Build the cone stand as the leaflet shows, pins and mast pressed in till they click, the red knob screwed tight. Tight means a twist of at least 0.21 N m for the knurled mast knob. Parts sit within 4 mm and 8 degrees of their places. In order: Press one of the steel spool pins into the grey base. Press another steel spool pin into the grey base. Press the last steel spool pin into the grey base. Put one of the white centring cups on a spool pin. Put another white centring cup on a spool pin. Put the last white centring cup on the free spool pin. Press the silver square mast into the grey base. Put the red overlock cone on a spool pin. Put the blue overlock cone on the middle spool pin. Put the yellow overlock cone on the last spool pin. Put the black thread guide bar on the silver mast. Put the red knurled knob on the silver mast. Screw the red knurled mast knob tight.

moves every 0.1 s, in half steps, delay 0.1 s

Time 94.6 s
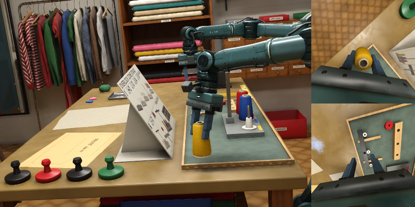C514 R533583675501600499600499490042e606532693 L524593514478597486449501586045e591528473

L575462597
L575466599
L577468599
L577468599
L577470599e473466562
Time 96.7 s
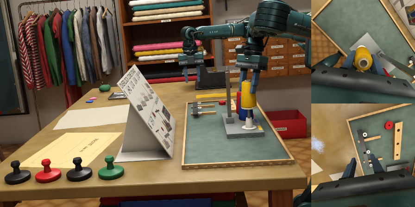C514 R533583675501600499600499490042e606532693 L572581578478597486449501586045e576514513

L500560500
L500550500
L500540500
L498528500
L500520500
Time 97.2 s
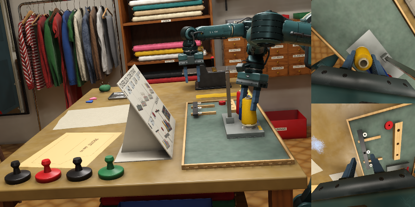C514 R533583675501600499600499490042e606532693 L572596578478597486449501586045e573521515

hold
hold
hold
L500500500500500500500
hold
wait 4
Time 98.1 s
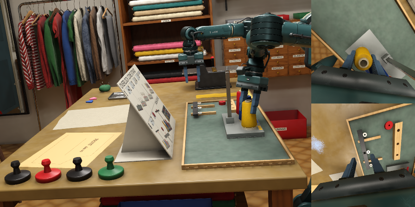C514 R533583675501600499600499490042e606532693 L572598578478596486449501586045e573522516

hold
hold
L500500500500500500515
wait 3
R500506500 L502496500
R500524500 L506482502
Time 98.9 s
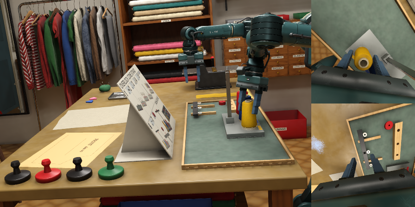C514 R533583675501600499600499490042e606532693 L572598578478596486449501586060e573522516

R500548500 L508466506
R500574500 L510452508
R500586500 L512444504500500498500
R500572500 L514448494502500496500
R500546500 L514458478502500494500
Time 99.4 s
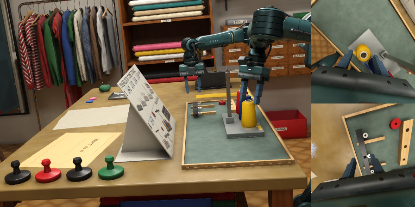C514 R533598675501600499600499490042e605539693 L574588579478597486449501586060e574517516

R500520500 L517470446506500490500
R500506500 L519480416508500486500
L521488396508500484500
L523492390510500482500e558518365
L523494394510500482500
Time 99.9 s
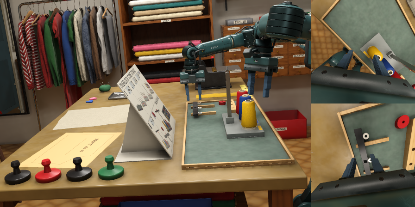C514 R533604675501600499600499490042e605541693 L579580563488599492449501586060e581517493

L519494406508500484500
L513496432504500488500
R500500500 L508498458502500492500
L504500480
hold
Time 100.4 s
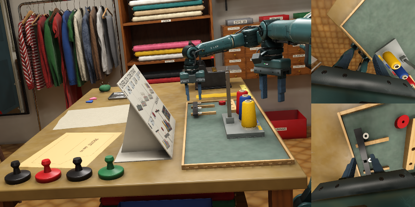C514 R533604675501600499600499490042e605541693 L585579541501600500450501586060e597523468

hold
R500502500
R502514502500502500500
R504528504
R504538504500502500500
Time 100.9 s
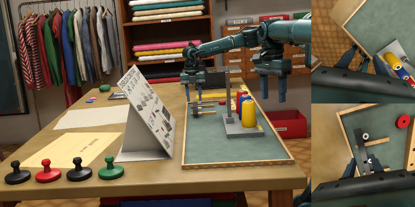C514 R533606676501600499599499489042e605542693 L585579540501600499450501586060e598523468

R502544502
R500538500
R502528500
R500514500
hold
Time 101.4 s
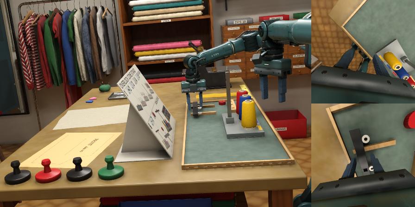C514 R534616676501600499599499489042e605546693 L585579540501600499450501586060e598523468

R500500500
R500500500500500500460
R500500500500500500460
R500500500500500500460
R500500500500500500467
hold
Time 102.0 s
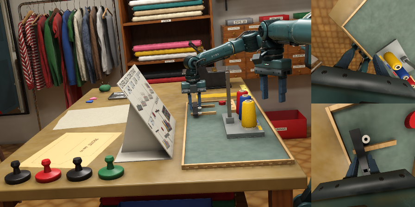C514 R534616676501600499599499489024e605546693 L585579540501600499450501586060e598523468

hold
hold
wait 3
R500478500
R500454500
R502424494
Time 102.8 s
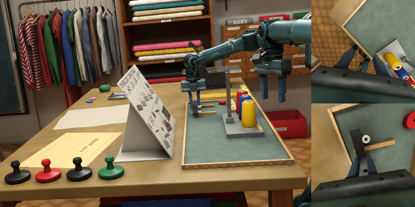C514 R534613676501600499599499489021e605546693 L585579540501600499450501586060e598523468

R506400488
R510390478
R516390468
R523394456e506450502
R529400444
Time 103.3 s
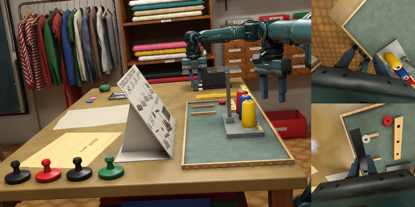C514 R537585670500600499599500489021e607535695 L585579540501600499450501586060e598523468

R535410430
R539420420
R543432413
R545440407498500500500
R549450403
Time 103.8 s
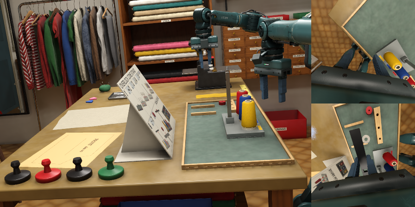C514 R548563650500600500599500489021e607525694 L585579540501600499450501586060e598523468

R551456401
R551462397e480468466
R551470397e478466460
R549488403
R543506415
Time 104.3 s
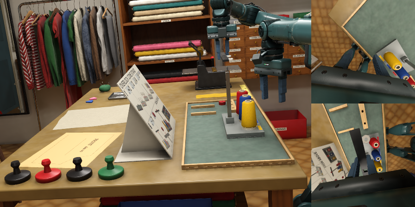C514 R563553623500600500599500489021e602516685 L585579540501600499450501586060e598523468

R527520446
R512528476498498500500
R504522494
hold
hold
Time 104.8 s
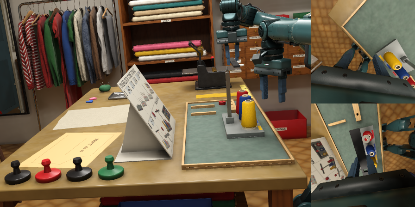C514 R568557613501600499600499490021e598517680 L585579541501600499450501586060e598523468

hold
R500500500
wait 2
R482500492
R466502484502500500500
R466508484
R476514490
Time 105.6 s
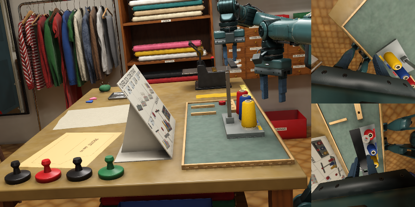C514 R564558611501600499600499490021e596517677 L585579540501600499450501586060e598523468

R488518496
R498520498
R500518500
R500514500
R500512500
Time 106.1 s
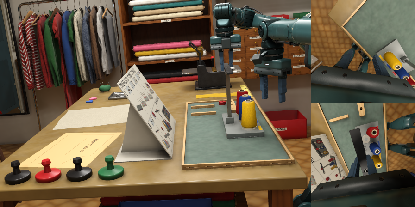C514 R561562609501600500600499490021e595519675 L585579540501600499450501586060e598523468

R500512500
hold
hold
R500504500500500500513
hold
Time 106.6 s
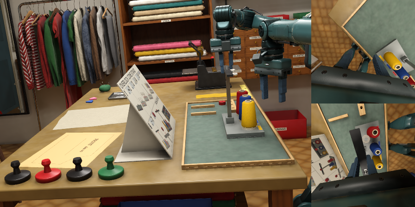C514 R561564609500600499600500490021e595520676 L585579540501600499450501586060e598523468

hold
hold
R500496500
R500476500
R500458502500498500516
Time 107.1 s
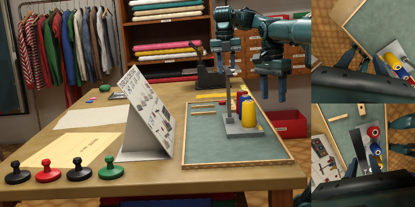C514 R561564609500600499600499490034e595520676 L585579540501600499450501586060e598523468

R502454514500492500500
R504462536500484500500
R505484570500470500500
R507508600500460500500e547516571
R509528616500454498500
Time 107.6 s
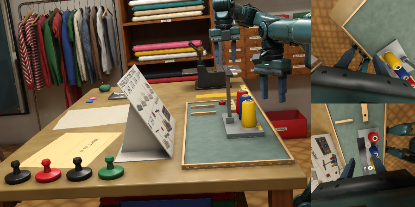C514 R562555618500600499600500504050e599518681 L585579540501600499450501586060e598523468

R511536622500450498500
R511540620500450498500
R511544620500450500500
R511550618500450500500
R511554616500450500500
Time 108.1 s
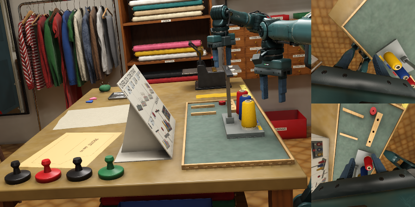C514 R564565650500600499588501547050e616528702 L585579540501600499450501586060e598523468

R509562610500448498500
R509572604502448498500
R509586592500450500500
R507596580500450500500e542522516
R505600560500452500500e526518510
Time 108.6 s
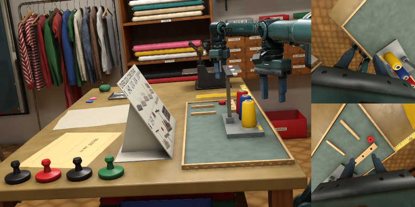C514 R566584679501600499557501582050e633537711 L585579540501600499450501586060e598523468

R504596538500456500500
R502574518500468500500
R502548506500480500500
R500522500
R500506500
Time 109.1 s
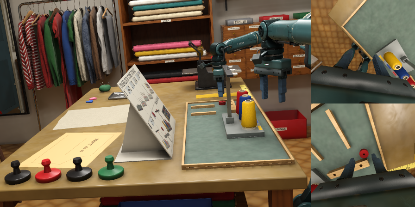C514 R567606689501600499526501596050e637542712 L585579540501600499450501586060e598523468

hold
R500500500
hold
R500500498500498500500
hold
R500500500
R500502500
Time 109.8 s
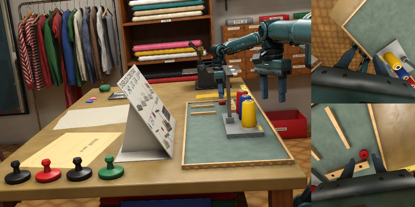C514 R567607689501600499525501597050e637542712 L585579540501600499450501586060e598523468

R500518502
R502536504
R502542504
R502538502
R500522500
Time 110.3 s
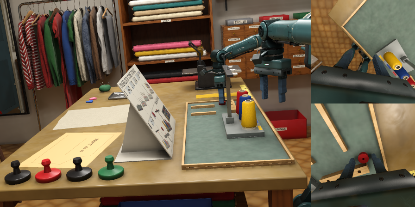C514 R567614690501600499525501597050e636543712 L585579540501600499450501586060e598523468

hold
hold
R500498500500500502473
hold
hold
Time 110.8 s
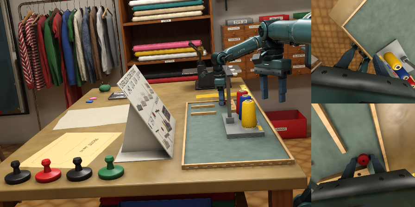C514 R567616689500600499525501597040e636544712 L585579540501600499450501586060e598523468

hold
hold
hold
R500500500500500498492
hold
hold
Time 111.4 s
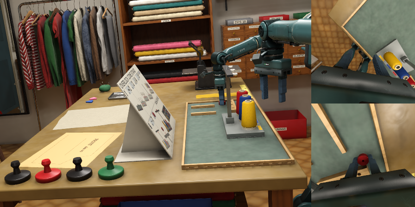C514 R567616690501600499525501597031e636544712 L585579540501600499450501586060e598523468

hold
hold
R500476500
R500448498500496500500
R498416492500488500500
R496392480500480500500
